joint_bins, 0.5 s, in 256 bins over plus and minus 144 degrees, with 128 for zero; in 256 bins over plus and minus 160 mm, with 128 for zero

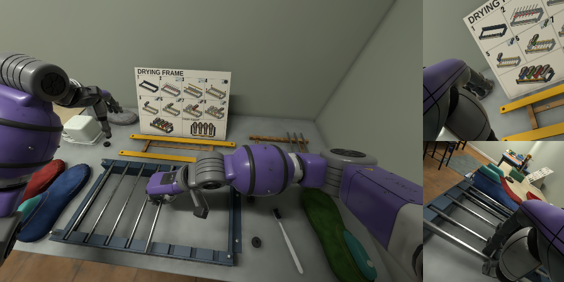R joints 73 29 -85 117 45 -42 14, 335 118 89, 1 25 -97, 24 94 24, 5, tips 15 36 124, 23 55 126, 6 56 125, -10 43 56. L joints 61 37 -18 108 36 -96 25, 552 250 230, 0 0 -100, -100 0 0, 96, tips 15 12 123, 21 -106 124, 4 -106 125, -12 -107 122. Torso joints 467. Base. Head -7 49. Camera 147 -10 553, 66 -9 -75, -13 -99 0

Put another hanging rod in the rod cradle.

126 128 128 126 127 130 128 0 128 128 128 128 128 128 128 128 128 128 128 128 128 128 128 128 128 128 128 255 128 128 128 128 128 128 128 128 128 128 128 128 128 128 128 128 128 128
